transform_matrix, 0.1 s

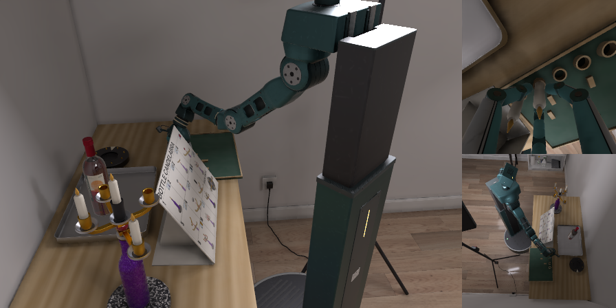R 606 68 56, 0 0 -100, -17 -99 0, 26, tips 0 -22 153, 18 11 153, -18 10 153. Base. Camera -511 856 901, 61 -59 -52, -70 -71 -2
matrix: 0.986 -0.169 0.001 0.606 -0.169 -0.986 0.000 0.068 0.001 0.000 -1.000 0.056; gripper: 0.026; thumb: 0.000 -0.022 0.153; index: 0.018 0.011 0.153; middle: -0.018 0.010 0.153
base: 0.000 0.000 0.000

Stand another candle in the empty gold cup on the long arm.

matrix: 0.986 -0.168 0.004 0.606 -0.168 -0.986 0.001 0.068 0.004 -0.001 -1.000 0.053; gripper: 0.016; thumb: 0.000 -0.016 0.153; index: 0.013 0.008 0.153; middle: -0.013 0.007 0.153
